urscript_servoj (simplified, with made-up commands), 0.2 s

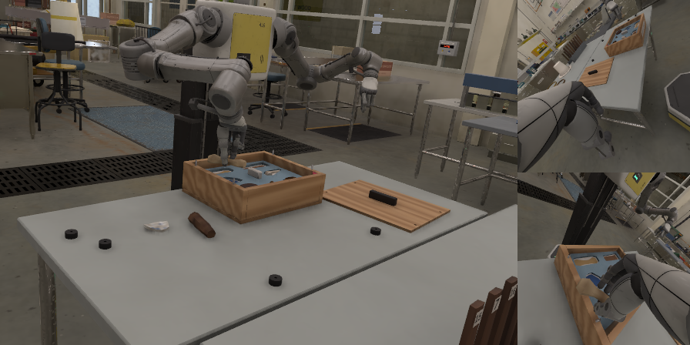R joints 30 69 -27 88 112 -100 -99, 504 -471 163, -2 2 -100, -49 87 3, 27, tips 15 29 134, 25 73 135, 7 72 136, -11 47 60. L joints -17 55 31 127 92 -88 -37, 376 483 213, 0 0 -100, -58 82 0, 23, tips 15 -24 123, 17 -78 124, 7 -47 80, -11 -43 71. Torso joints 793. Base. Camera 1393 -1384 529, -61 73 -30, 74 66 10
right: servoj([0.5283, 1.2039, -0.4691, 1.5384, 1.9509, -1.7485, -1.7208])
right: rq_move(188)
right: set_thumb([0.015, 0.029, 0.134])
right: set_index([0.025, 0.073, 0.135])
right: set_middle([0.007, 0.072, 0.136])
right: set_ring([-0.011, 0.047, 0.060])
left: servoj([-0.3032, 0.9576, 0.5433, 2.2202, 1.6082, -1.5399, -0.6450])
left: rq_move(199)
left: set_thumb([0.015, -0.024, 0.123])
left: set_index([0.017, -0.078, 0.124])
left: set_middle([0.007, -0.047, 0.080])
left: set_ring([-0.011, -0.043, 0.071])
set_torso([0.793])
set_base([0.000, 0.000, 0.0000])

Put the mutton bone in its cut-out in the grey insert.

right: servoj([0.5303, 1.2024, -0.4701, 1.5347, 1.9504, -1.7505, -1.7220])
right: rq_move(225)
right: set_thumb([0.015, 0.048, 0.129])
right: set_index([0.024, 0.064, 0.133])
right: set_middle([0.006, 0.063, 0.132])
left: servoj([-0.3017, 0.9581, 0.5413, 2.2203, 1.6069, -1.5395, -0.6436])
left: rq_move(198)
left: set_thumb([0.015, -0.024, 0.122])
left: set_ring([-0.011, -0.044, 0.071])
set_base([-0.020, 0.048, -0.0428])
